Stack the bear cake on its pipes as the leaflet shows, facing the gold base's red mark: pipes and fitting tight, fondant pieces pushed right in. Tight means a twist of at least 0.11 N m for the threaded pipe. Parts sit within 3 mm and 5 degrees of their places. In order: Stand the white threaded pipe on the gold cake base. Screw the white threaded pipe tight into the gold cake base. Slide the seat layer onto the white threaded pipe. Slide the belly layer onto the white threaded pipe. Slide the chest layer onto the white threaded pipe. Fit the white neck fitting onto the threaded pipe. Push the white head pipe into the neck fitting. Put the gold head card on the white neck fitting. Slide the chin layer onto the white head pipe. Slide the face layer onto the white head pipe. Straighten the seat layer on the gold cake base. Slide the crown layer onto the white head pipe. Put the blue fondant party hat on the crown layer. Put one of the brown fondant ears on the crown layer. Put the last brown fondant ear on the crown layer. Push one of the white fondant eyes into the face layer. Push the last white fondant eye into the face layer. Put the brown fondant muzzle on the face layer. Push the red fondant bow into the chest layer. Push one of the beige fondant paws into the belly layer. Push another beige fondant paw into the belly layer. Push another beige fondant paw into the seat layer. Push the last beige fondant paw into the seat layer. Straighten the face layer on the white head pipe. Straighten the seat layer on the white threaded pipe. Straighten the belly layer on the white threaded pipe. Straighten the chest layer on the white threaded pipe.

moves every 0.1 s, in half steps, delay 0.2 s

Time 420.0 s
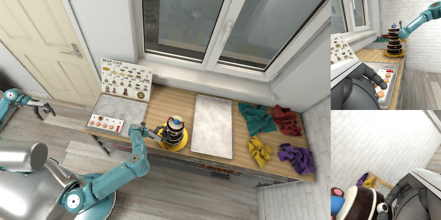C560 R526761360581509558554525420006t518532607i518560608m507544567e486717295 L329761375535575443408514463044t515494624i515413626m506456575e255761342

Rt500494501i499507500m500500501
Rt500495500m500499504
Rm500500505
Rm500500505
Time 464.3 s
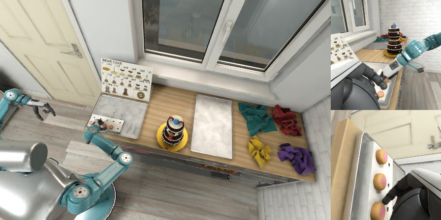C560 R407804383545584532443500582022t515521625i515572625m506543574e460768307 L329761375535575443408514463044t515494624i515413626m506456575e255761342

Rt500504500i500495500
Rt500505500i500495500
Rt500503499i500497499
Rt500507498i501493498m500500497
hold
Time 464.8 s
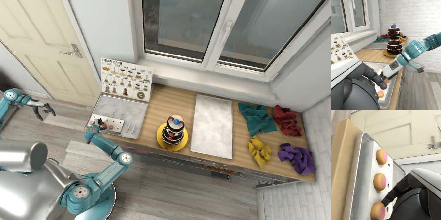C560 R407804383545584532443500582016t515525625i515568626m506543574e460768307 L329761375535575443408514463044t515494624i515413626m506456575e255761342

Rt500508498i501493498m500500497
Rm500500497
Rm500500497
Rm500500497
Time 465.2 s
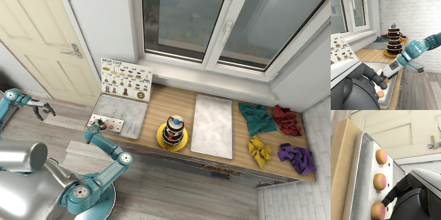C560 R407804383545584532443500582014t515526624i516567625m506544570e460768307 L329761375535575443408514463044t515494624i515413626m506456575e255761342

R500496500
R500492500m500500497
R500480500
R502466501
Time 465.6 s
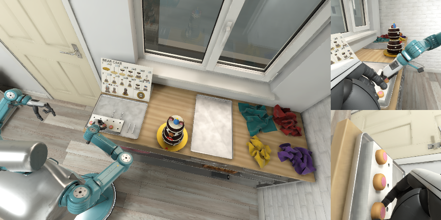C560 R407804383545584532443500582014t515527624i516567625m506544567e460768307 L329761375535575443408514463044t515494624i515413626m506456575e255761342

R511450498495494496500m500501498
R529440496488486492500
R551434493479476486500
R574436488469464478500
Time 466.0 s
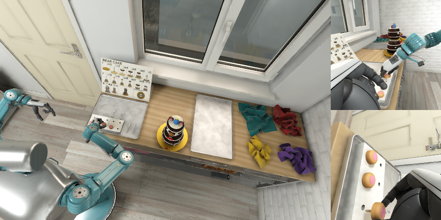C560 R409796383545584531440503580014t515527624i516567625m506544565e461765309 L329761375535575443408514463044t515494624i515413626m506456575e255761342

R588442485463456474500
R595450483461454473500
R595460483460454475500
R593468482460454475500
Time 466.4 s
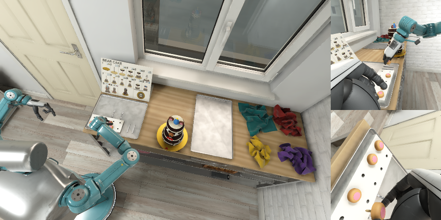C560 R425783380552582525424530557014t515527624i516567625m506545564e471750309 L329761375535575443408514463044t515494624i515413626m506456575e255761342

R591474482461454473500
R589480483463456474500
R588488485464456475500
R591494484463454474500e504464499
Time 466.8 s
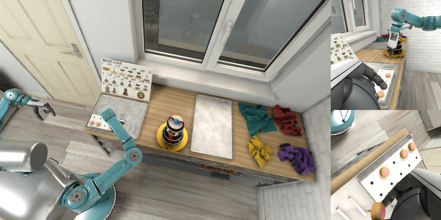C560 R446776376559578521420557518014t515527624i516567625m506545564e476739308 L329761375535575443408514463044t515494624i515413626m506456575e255761342

R594500481461452471500
R596504481461454471500
R596512481461454471500
R594518481461452471500t501506499
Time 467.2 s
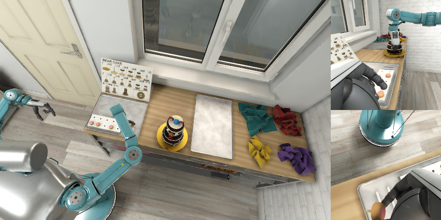C560 R466775372567571522434570474014t515527624i516567625m506545564e477732308 L329761375535575443408514463044t515494624i515413626m506456575e255761342

R594524481463452472500
R596530481463452472500
R594540481463454474500
R590546481463456474500
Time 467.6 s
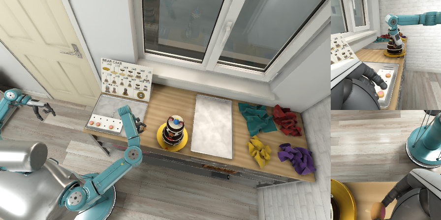C560 R490780368573563529469567432014t515526624i516566625m506545564e478731306 L329761375535575443408514463044t515494624i515413626m506456575e255761342

R576546485470462477500
R553536489478474484500
R528522493488484492500
R511510500
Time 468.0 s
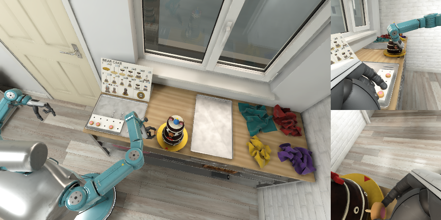C560 R505788365574558534498553415014t515526624i516566625m506545564e480733305 L329761375535575443408514463044t515494624i515413626m506456575e255761342

hold
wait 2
R500500500
R504502499
R510504501
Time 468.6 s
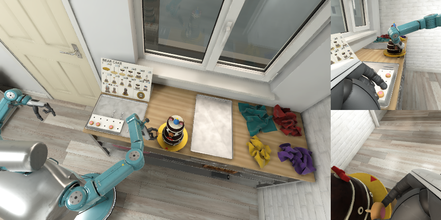C560 R507790365574558536503550413014t515526624i516566625m506545564e480735304 L329761375535575443408514463044t515494624i515413626m506456575e255761342

R512504502499500502500
R510504501
R510502501
R510502501
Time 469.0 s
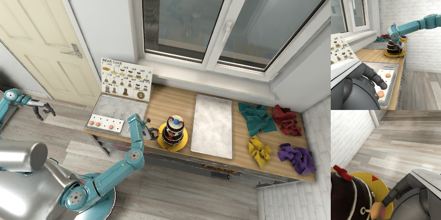C560 R509790365573558536502550413014t515526624i516566625m506545564e480735304 L329761375535575443408514463044t515494624i515413626m506456575e255761342

R510502501
R510502501
R512502502
R510502501
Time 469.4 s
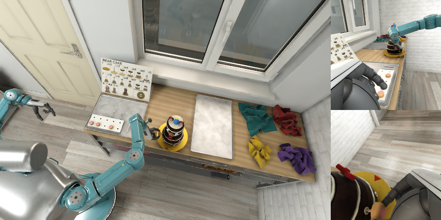C560 R511791365573558535502550413014t515526624i516566625m506545564e480735304 L329761375535575443408514463044t515494624i515413626m506456575e255761342

R511502500
R513500500
R513500500
R508502501
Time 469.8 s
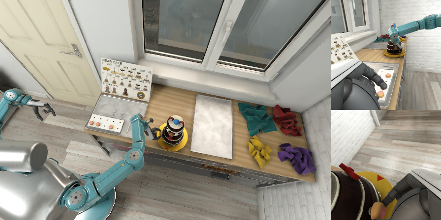C560 R514791365573558536502550413014t515526624i516566625m506545564e480735304 L329761375535575443408514463044t515494624i515413626m506456575e255761342

hold
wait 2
Rt501504499i500496499
Rt500501500i500499500
Rt500499500i500501500
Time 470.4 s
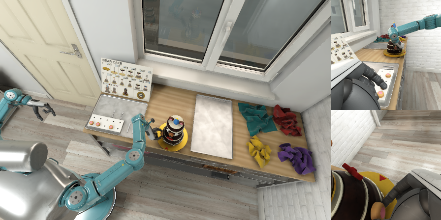C560 R515791366573558536503550413015t515526624i516566625m506545564e480735304 L329761375535575443408514463044t515494624i515413626m506456575e255761342

Rt500499500i500502500
Rt500498500i500502500
Rt500497500i500503500
Rt500495500i500504500m500499503
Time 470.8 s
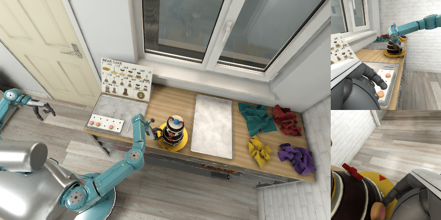C560 R515791366573558536503550413017t515524624i515568625m506545564e480735304 L329761375535575443408514463044t515494624i515413626m506456575e255761342

Ri500504500m500500506
Ri500503500m500500506
Rm500500506
R496498499m500499505
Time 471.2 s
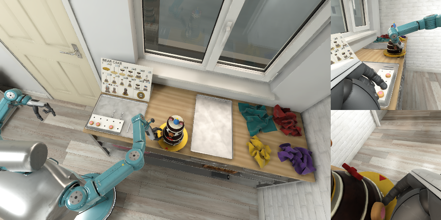C560 R515791365573558536502550413023t515520624i515572625m506544567e480735304 L329761375535575443408514463044t515494624i515413626m506456575e255761342

R489492496i500501500e503488497
R477484494502502501500t500497500i500504500
R458480493509510505500
R440484496516520508500
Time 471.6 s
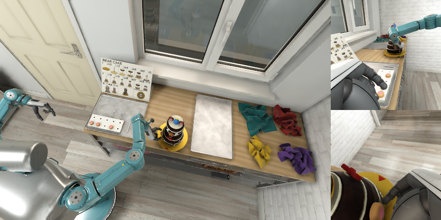C560 R514791365573558536502550413024t515519624i515574625m506543574e480735304 L329761375535575443408514463044t515494624i515413626m506456575e255761342

R428492504527532514500
R419502512534542518500
R414506516537548522500
R411506517541550523500
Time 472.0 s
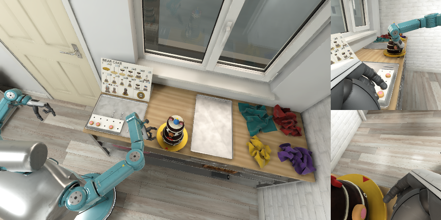C560 R502788364574558533488560421029t515517624i515577625m506543574e481733303 L329761375535575443408514463044t515494624i515413626m506456575e255761342

R414506516541548521500
R418506515539548520500e498510499
R420506516537548522500
R418506515537546522500
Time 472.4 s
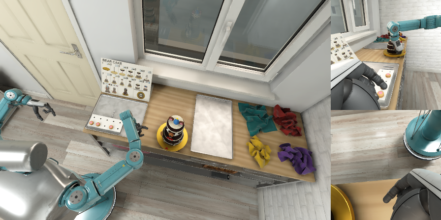C560 R484789367575562524453574452029t515517624i515577625m506543574e479737305 L329761375535575443408514463044t515494624i515413626m506456575e255761342

R419508513539546520500
R421506514539546520500
R421504514538546520500
R420506516538548520500
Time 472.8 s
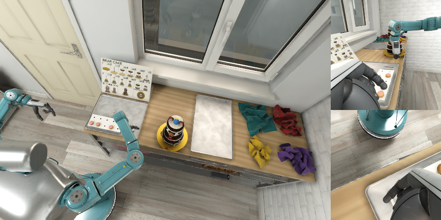C560 R466790370571568517432573493029t515517624i515577625m506543574e479740304 L329761375535575443408514463044t515494624i515413626m506456575e255761342

R420506516539548520500
R419506513539548522500
R415506512541548523500
R412508513541550521500
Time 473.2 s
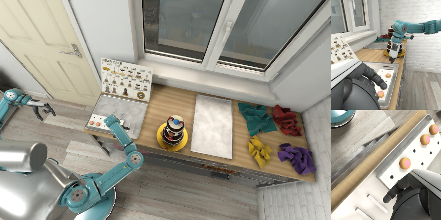C560 R448792373566574513427558538029t515517624i515577625m506543574e477746304 L329761375535575443408514463044t515494624i515413626m506456575e255761342

R416506515541550521500
R419506513539546520500
R423506513538544520500e453540519
R433506510532538518500e453534519
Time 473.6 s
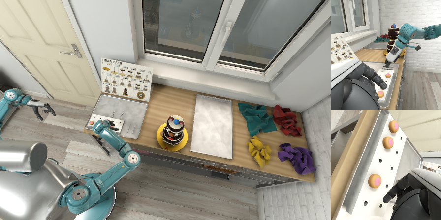C560 R427793377557581515444525579029t515517624i515577625m506543574e469758307 L329761375535575443408514463044t515494624i515413626m506456575e255761342

R453504507523528513500
R473502505514518507500
R489502502
R497502501502502501500
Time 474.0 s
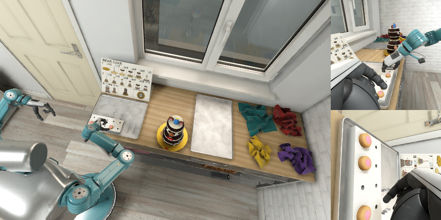C560 R415794379552584518462503593029t515517624i515577625m506543574e462763310 L329761375535575443408514463044t515494624i515413626m506456575e255761342

hold
hold
hold
hold
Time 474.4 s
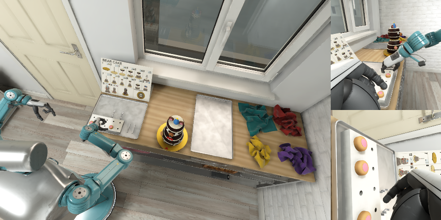C560 R414795379551584519466500594029t515517624i515577625m506543574e460764311 L329761375535575443408514463044t515494624i515413626m506456575e255761342

R501500498
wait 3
R509514503
R517528506
R525538507
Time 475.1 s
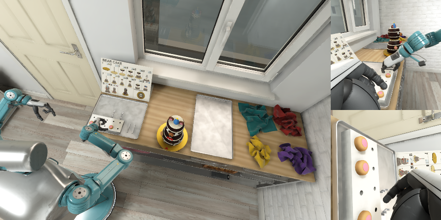C560 R414795379551584519466500594029t515517624i515577625m506543574e460764310 L329761375535575443408514463044t515494624i515413626m506456575e255761342

R527542508
R521534507
R513522505
hold
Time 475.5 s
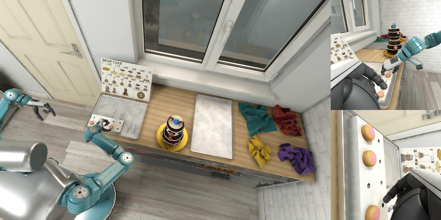C560 R418802380551584519466500594029t515517624i515577625m506543574e462766307 L329761375535575443408514463044t515494624i515413626m506456575e255761342

R502502501
hold
Rt500506500i500496500
hold
Ri500496500
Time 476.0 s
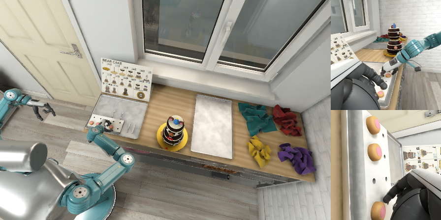C560 R420805381551584519466500594029t515517624i515577625m506543574e463767306 L329761375535575443408514463044t515494624i515413626m506456575e255761342

Rt500499500i500496500
Rt500499500i500496500
Ri500496500
Ri500496500
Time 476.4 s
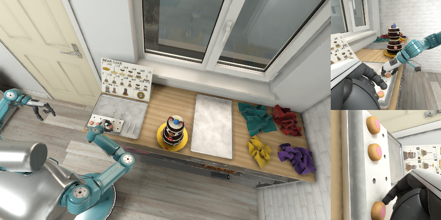C560 R420805381551584519466500594023t515519624i515572625m506543574e463767306 L329761375535575443408514463044t515494624i515413626m506456575e255761342

Ri500496500
Ri500496500
Ri500496500
Ri500496500
Ri500496500
Ri500495500
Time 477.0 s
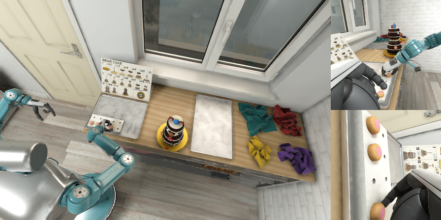C560 R420805381551584519466500594021t515519624i515566625m507543574e463767306 L329761375535575443408514463044t515494624i515413626m506456575e255761342

Ri500497500
Rt501505499i501496499
Rt500509499i501493498m500500497
hold
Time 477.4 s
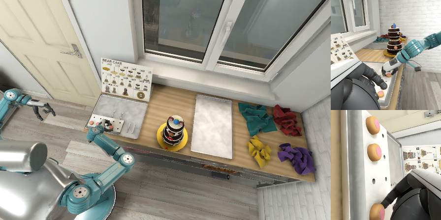C560 R420805381551584519466500594020t515519624i515564626m507543574e463767306 L329761375535575443408514463044t515494624i515413626m506456575e255761342

Rt500505500i501495499m500500497
Rm500500497
Rm500500497
Rt501505499i501494498m500500497
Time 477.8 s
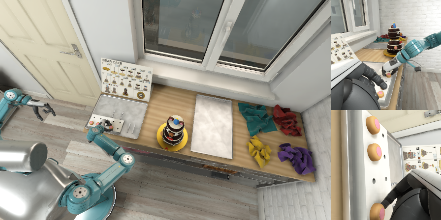C560 R420805381551584519466500594016t515522624i515564625m507543570e463767306 L329761375535575443408514463044t515494624i515413626m506456575e255761342

Rt501507499i501492498m500500497
Rt501508499i501491498m500500497
R500498500
R500492500i501492498m500501498
R500478500
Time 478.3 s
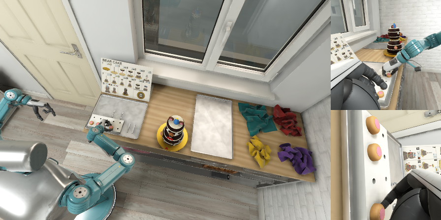C560 R420805381551584519466500594016t515523624i515563625m507543567e463767306 L329761375535575443408514463044t515494624i515413626m506456575e255761342

R500464500t500505499i501494499
R512452496494502504500t500504499i501495499m500500501
R529440491486504510500m500500502e526462505
R554430485474508518500
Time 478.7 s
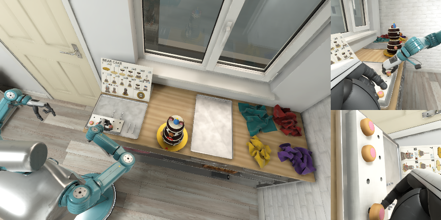C560 R420800381551584519466500594016t515523625i515563626m507544565e463766307 L329761375535575443408514463044t515494624i515413626m506456575e255761342

R576424476464510530500m500500502
R594426468460514541500
R605430463462516546500t500506499
R610436461465520549500i501494498
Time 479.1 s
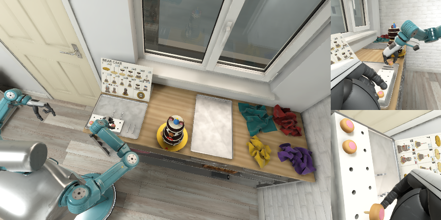C560 R430787377539592501470512595017t515522624i516563626m507544567e471757306 L329761375535575443408514463044t515494624i515413626m506456575e255761342

R615442458470524553500t501507499i501493498m500500499
R617448457479528554500t501508499m500500498
R618452455486530550500i501492498m500500497
R614458454492532546500
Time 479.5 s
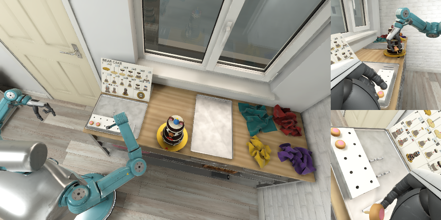C560 R453773368502596474476526594016t515522624i516563625m507544567e482750297 L329761375535575443408514463044t515494624i515413626m506456575e255761342

R610464454498536542500
R611470451504540537500
R617474446509544533500e530492422
R622478444515548529500t500506499i500495499e525494411
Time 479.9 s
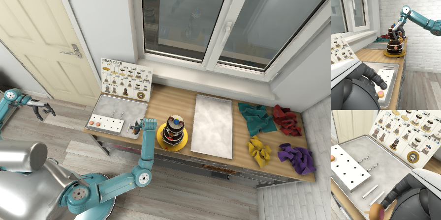C560 R476763358462588472490526596016t515523625i516563626m507544564e489747285 L329761375535575443408514463044t515494624i515413626m506456575e255761342

R625480441522552523500t500504499i500496499m499500501
R624484438526554516500m499500502
R622490437528554510500m500500503
R620498439531554503500
